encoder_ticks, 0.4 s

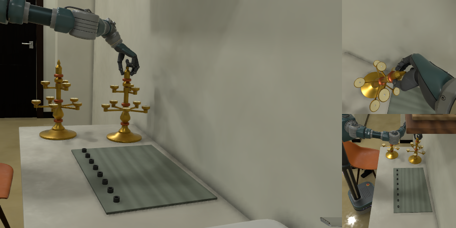R joints 80 40 -81 75 46 -80 77, 700 -266 319, 1 1 -100, 77 -64 0, 26, tips 15 26 125, 23 67 126, 6 67 125, -10 40 66, -21 39 59. Torso joints 833. Base. Camera -601 -1403 495, 81 55 -20, 57 -82 7
2955,2507,1128,2899,2571,1139,2923,26,15,26,125,23,67,126,6,67,125,-10,40,66,-21,39,59,833,0,0,2048

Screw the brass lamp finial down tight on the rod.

2955,2488,1131,2880,2561,1101,2974,9,16,36,122,23,62,124,6,62,124,-10,40,65,-21,39,58,832,0,0,2048
